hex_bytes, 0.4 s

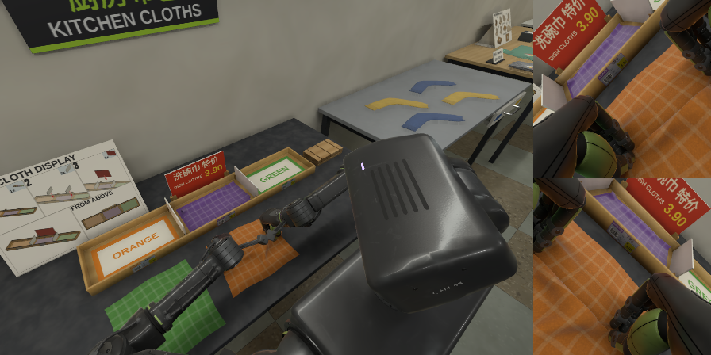R -1 749 539, -1 100 0, -71 -1 71, 0, tips 15 30 123, 20 44 123, 5 45 124, -12 47 121, -28 49 110. L -132 749 453, 0 100 1, 38 1 -92, 0, tips 15 -32 123, 21 -44 124, 4 -44 123, -13 -47 122, -28 -49 109. Base. Camera 764, -1 66 75, 100 2 0

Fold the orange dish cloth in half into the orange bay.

8007FB7F6800800800FFF80280F7FE8008008008008008008008008008008008007FF8007FA800800800FFF800800800800800800800800800800800800800800800800800800
